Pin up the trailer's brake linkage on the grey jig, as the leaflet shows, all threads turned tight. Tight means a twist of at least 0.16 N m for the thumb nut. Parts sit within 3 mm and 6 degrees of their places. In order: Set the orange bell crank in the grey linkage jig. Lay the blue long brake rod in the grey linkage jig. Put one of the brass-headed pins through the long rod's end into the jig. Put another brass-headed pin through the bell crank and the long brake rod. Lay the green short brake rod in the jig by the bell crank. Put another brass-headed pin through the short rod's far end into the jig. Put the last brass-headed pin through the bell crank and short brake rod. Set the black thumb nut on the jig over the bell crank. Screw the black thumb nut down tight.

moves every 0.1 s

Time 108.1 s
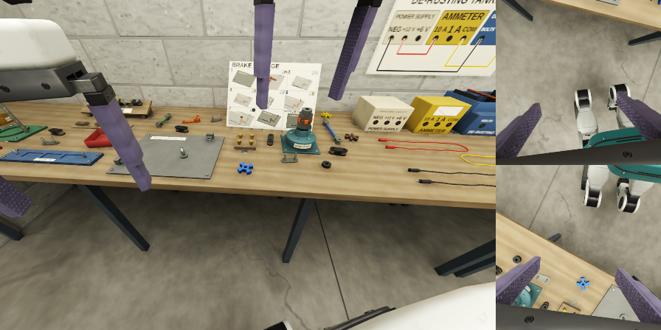C541 R528524321500600500404500470128e589475282 L453542284500600500596500530128e397489236

hold
R500498500 L500498500
R500491500e500491500 L500491500e500491500
R500483500e500482500 L500483500e500482500
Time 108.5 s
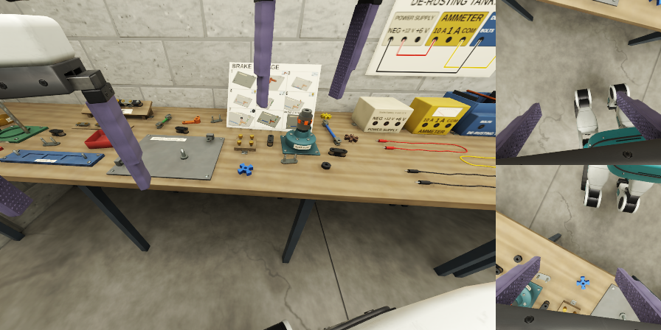C541 R528524321500600500404500470128e589477282 L453542284500600500596500530128e397490236

R500477500e500478500 L500477500e500478500
R500474500e498478500 L500474500e501478500
R500475500e499479500 L500475500e501478500
R500479500e500479500 L500479500e500479500
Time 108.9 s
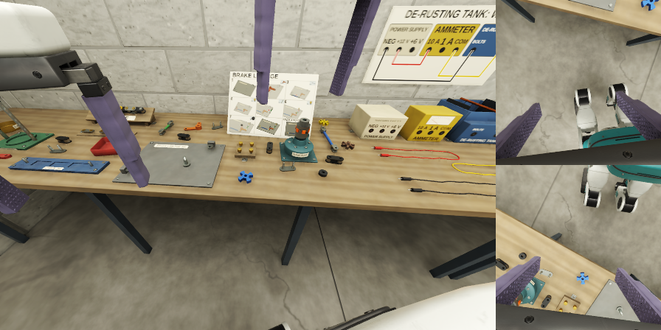C541 R528522321500600500404500470128e589476282 L453540284500600500596500530128e397490236

R500480500e500479500 L500480500e500479500
R500481500e500480500 L500481500e500480500
R500485500e502481500 L500485500e499482500
R500492500e502487500 L500492500e498487500
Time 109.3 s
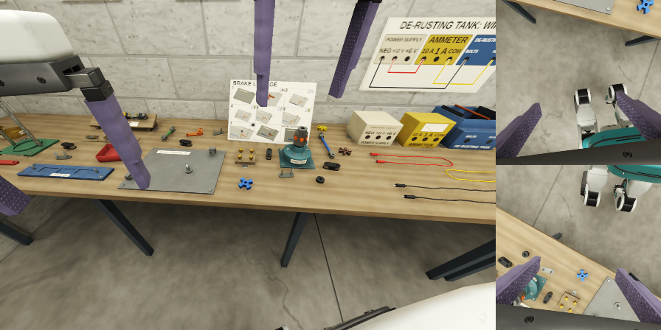C541 R528523321500600500404500470128e589476282 L453542284500600500596500530128e397490236

hold
hold
hold
hold
hold
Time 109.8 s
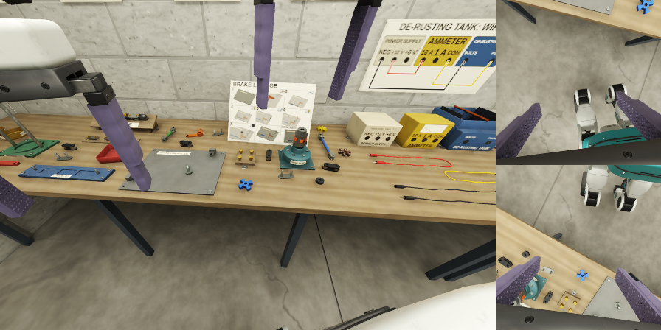C541 R528524321500600500404500471128e589475282 L453542284500600500595500530128e397489236

B507500507
R500500500 B519500520
B529501530
B528501528
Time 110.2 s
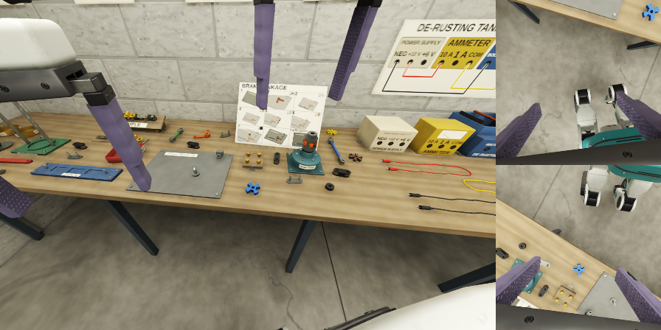C541 R527524321500600500404500470128e589475282 L453542284500600500596500530128e397489236

B516500516
B509500509
B514500515
B527501529
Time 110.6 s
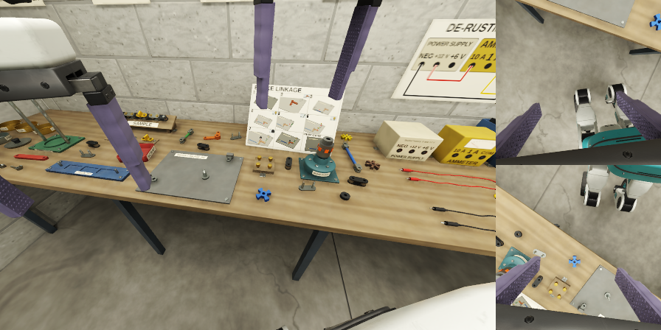C540 R527524321500600500404500470128e589476283 L453542284500600500596500530128e396489237

R497502504 B540502542
L498501502 B550502552
B557503560
L499500500 B561504565
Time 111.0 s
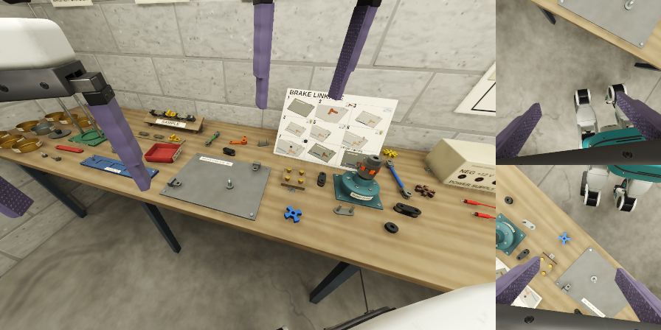C541 R527524321500600500404500470128e589475282 L453542284500600500595500530128e397489236

R498500501 B563504566
B561503564
B557503559
R501500499 B549503552
